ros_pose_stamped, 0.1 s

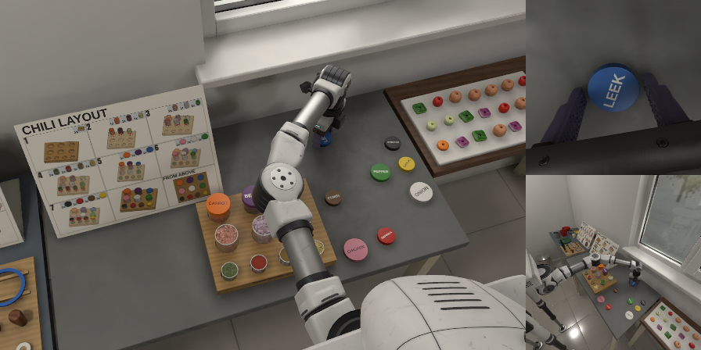R 865 -233 16, 0 0 -100, 61 -79 0, 63. Base. Camera 109 241 1165, 50 -20 -84, -33 -94 3
pose: {position: {x: 0.8653, y: -0.2333, z: 0.0158}, orientation: {x: -0.947, y: -0.321, z: -0.003, w: 0.001}}
gripper: {position: 0.0627}
base: {forward: 0.0000, left: 0.0000, turn_left: 0.000}

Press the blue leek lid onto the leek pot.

pose: {position: {x: 0.8655, y: -0.2338, z: 0.0142}, orientation: {x: -0.947, y: -0.321, z: -0.003, w: 0.001}}
base: {forward: -0.0001, left: 0.0002, turn_left: 0.000}
